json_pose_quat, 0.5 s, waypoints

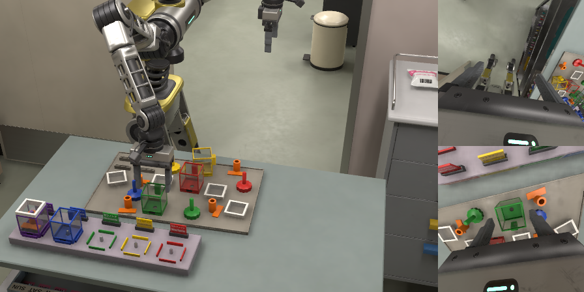R 173 -615 91, 0 -10 -99, -100 -3 0, 75. L 400 -53 307, 0 0 -100, 0 -100 0, 110. Base. Camera 676 -1867 1123, -20 80 -56, 97 24 0
{"right": {"position": [0.173, -0.615, 0.091], "rotation": [0.036, 0.718, -0.694, 0.037], "gripper": 0.075}, "left": {"position": [0.400, -0.053, 0.307], "rotation": [0.000, -1.000, 0.000, 0.000], "gripper": 0.110}, "base": [0.000, 0.000, 0.000]}

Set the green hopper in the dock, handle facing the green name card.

{"right": {"position": [0.173, -0.615, 0.069], "gripper": 0.054}}
